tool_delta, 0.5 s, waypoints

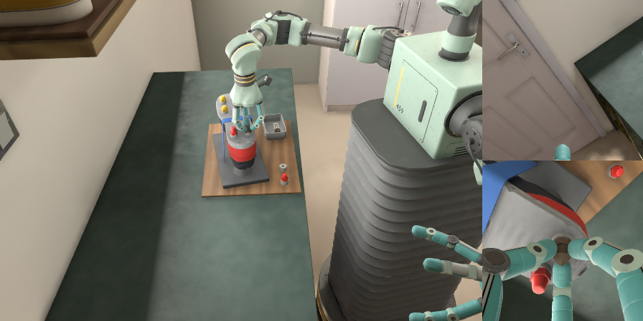R -22 703 977, 0 100 0, 22 0 -98, 13, tips 0 -15 147, 12 7 147, -13 7 147. L 254 557 358, -96 7 27, 27 2 96, 142, tips 0 82 147, 71 -41 147, -71 -41 147. Base. Camera 927, -4 65 76, 100 6 0

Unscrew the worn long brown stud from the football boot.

R500499500500500387487t500509496i490494494m511495494 L500500500 B500500500
